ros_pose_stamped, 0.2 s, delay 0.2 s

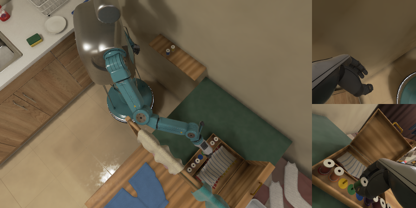R 425 -742 881, 5 -9 -99, 45 -89 10, 19, tips 15 29 124, 21 64 125, 4 62 125. L 163 293 513, -26 -21 -94, -72 -60 34, 30, tips 15 -24 124, 21 -69 125, 4 -69 125. Base. Camera 161 -876 2226, 4 35 -94, 97 -25 -6
right_pose: {position: {x: 0.4252, y: -0.7421, z: 0.8806}, orientation: {x: 0.971, y: 0.234, z: 0.012, w: 0.050}}
right_gripper: {position: 0.0193}
right_thumb: {thumb_x: 0.0153, thumb_y: 0.0288, thumb_z: 0.1243}
right_index: {index_x: 0.0212, index_y: 0.0642, index_z: 0.1252}
right_middle: {middle_x: 0.0036, middle_y: 0.0620, middle_z: 0.1253}
left_pose: {position: {x: 0.1627, y: 0.2933, z: 0.5125}, orientation: {x: 0.892, y: -0.418, z: -0.076, w: 0.153}}
left_gripper: {position: 0.0298}
left_thumb: {thumb_x: 0.0151, thumb_y: -0.0244, thumb_z: 0.1241}
left_index: {index_x: 0.0209, index_y: -0.0693, index_z: 0.1255}
left_middle: {middle_x: 0.0037, middle_y: -0.0692, middle_z: 0.1254}
base: {forward: 0.0000, left: 0.0000, turn_left: 0.000}

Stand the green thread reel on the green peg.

right_pose: {position: {x: 0.4251, y: -0.7421, z: 0.8685}, orientation: {x: 0.971, y: 0.234, z: 0.012, w: 0.051}}
right_gripper: {position: 0.0049}
right_thumb: {thumb_x: 0.0156, thumb_y: 0.0388, thumb_z: 0.1216}
right_index: {index_x: 0.0209, index_y: 0.0596, index_z: 0.1240}
right_middle: {middle_x: 0.0041, middle_y: 0.0566, middle_z: 0.1230}
left_pose: {position: {x: 0.1626, y: 0.2934, z: 0.5127}, orientation: {x: 0.892, y: -0.418, z: -0.076, w: 0.153}}
left_gripper: {position: 0.0299}
left_thumb: {thumb_x: 0.0152, thumb_y: -0.0242, thumb_z: 0.1241}
base: {forward: -0.0001, left: -0.0001, turn_left: 0.000}
